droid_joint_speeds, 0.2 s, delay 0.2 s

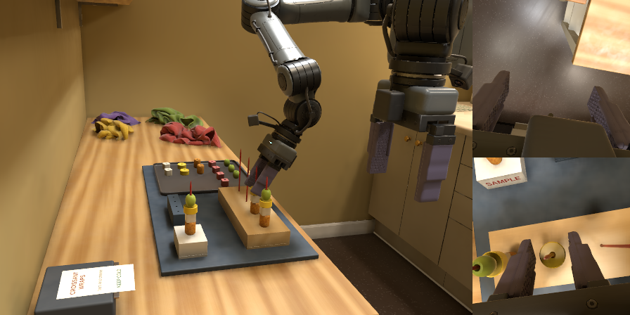R joints 87 13 -121 109 -63 -43 5, 443 -56 118, 50 0 -86, 0 -100 0, 40. L joints -36 122 25 123 -64 14 143, 390 372 293, 0 0 -100, 0 -100 0, 94. Torso joints 711. Base. Camera 746 806 471, -27 -92 -30, -96 27 4

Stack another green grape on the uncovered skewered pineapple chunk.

[0.01, 0.18, -0.09, 0.40, -0.15, -0.19, 0.27, 0.61, 0.00, 0.00, 0.00, 0.00, 0.00, 0.00, 0.00, 0.00, 0.000, 0.000, 0.000, 0.00]
